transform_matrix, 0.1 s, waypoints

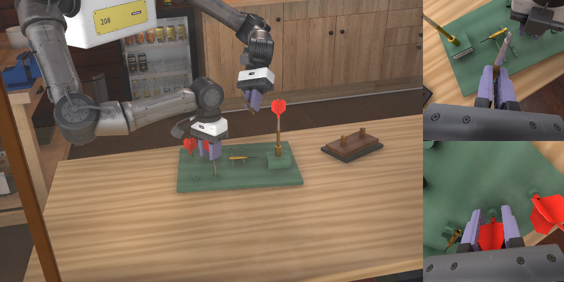R 475 -77 37, 0 -1 -100, -100 8 0, 26. L 517 68 133, 27 -66 -70, -96 -13 -25, 7. Base. Camera 1176 -883 620, -58 67 -46, 78 63 -6
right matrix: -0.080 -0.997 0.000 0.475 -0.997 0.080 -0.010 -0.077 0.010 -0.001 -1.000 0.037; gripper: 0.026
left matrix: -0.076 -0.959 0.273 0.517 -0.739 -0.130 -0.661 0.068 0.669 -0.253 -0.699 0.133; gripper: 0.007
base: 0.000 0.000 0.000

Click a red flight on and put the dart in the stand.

right matrix: -0.081 -0.997 0.000 0.477 -0.997 0.081 0.004 -0.064 -0.004 0.001 -1.000 0.081; gripper: 0.023
left matrix: -0.077 -0.959 0.274 0.517 -0.739 -0.130 -0.661 0.069 0.669 -0.253 -0.699 0.132; gripper: 0.000
